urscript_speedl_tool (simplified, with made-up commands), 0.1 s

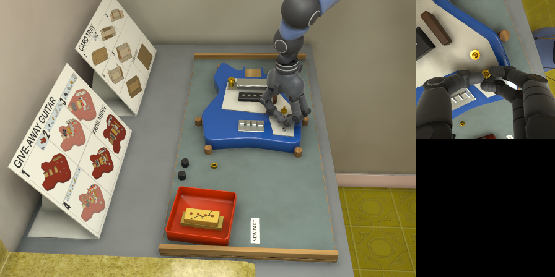R 182 850 1014, 1 100 -1, 77 -1 -63, 0, tips 0 -15 159, 15 14 161, -15 1 156. Base. Camera 911, -3 67 74, 100 5 0

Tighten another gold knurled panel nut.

speedl(in_tool([0.003, -0.005, -0.002, 0.02, 0.03, 0.59]), a=5)
rq_move(255)
set_thumb([0.000, 0.012, -0.004])
set_index([0.000, -0.009, -0.004])
set_middle([0.000, -0.014, -0.007])
set_base([0.000, 0.000, 0.00])
